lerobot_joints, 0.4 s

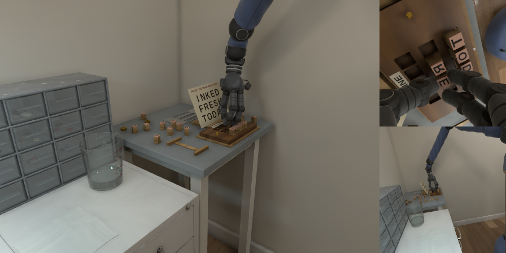R joints 41 126 -117 88 -13 48 -22, -50 -953 50, 23 28 -93, -4 96 28, 6, tips 0 -16 176, 15 15 178, -15 10 176. Torso joints 676. Base. Camera 445 -89 409, -34 -87 -36, -93 37 -1
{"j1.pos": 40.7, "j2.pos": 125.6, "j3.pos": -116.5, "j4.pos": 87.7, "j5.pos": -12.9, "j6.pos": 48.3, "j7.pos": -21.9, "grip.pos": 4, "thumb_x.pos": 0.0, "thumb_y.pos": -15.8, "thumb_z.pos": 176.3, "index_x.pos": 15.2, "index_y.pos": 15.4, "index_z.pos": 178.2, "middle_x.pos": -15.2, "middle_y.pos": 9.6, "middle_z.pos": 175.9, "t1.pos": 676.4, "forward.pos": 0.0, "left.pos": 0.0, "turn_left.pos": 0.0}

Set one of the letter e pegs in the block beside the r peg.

{"j1.pos": 40.7, "j2.pos": 125.6, "j3.pos": -116.5, "j4.pos": 87.7, "j5.pos": -13.0, "j6.pos": 48.3, "j7.pos": -21.8, "grip.pos": 8, "thumb_x.pos": 0.0, "thumb_y.pos": -19.3, "thumb_z.pos": 176.6, "index_x.pos": 15.2, "index_y.pos": 19.2, "index_z.pos": 178.6, "middle_x.pos": -15.2, "middle_y.pos": 14.4, "middle_z.pos": 176.9, "t1.pos": 676.5, "forward.pos": 0.0, "left.pos": 0.0, "turn_left.pos": 0.0}
